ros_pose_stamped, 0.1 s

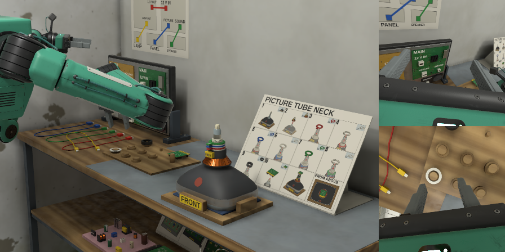R 526 -7 123, 28 16 -95, 49 -87 -1, 56. L 556 261 397, 85 -52 -10, -52 -85 -2, 110. Base. Camera -538 -1754 637, 61 76 -25, 78 -62 0
right_pose: {position: {x: 0.5261, y: -0.0068, z: 0.1226}, orientation: {x: -0.954, y: -0.252, z: -0.158, w: 0.045}}
right_gripper: {position: 0.0558}
left_pose: {position: {x: 0.5564, y: 0.2606, z: 0.3970}, orientation: {x: 0.713, y: -0.206, z: 0.647, w: 0.174}}
left_gripper: {position: 0.1100}
base: {forward: 0.0000, left: 0.0000, turn_left: 0.000}

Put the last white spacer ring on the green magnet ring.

right_pose: {position: {x: 0.5277, y: 0.0204, z: 0.0857}, orientation: {x: -0.955, y: -0.248, z: -0.158, w: 0.043}}
left_pose: {position: {x: 0.5564, y: 0.2610, z: 0.3971}, orientation: {x: 0.712, y: -0.207, z: 0.648, w: 0.174}}
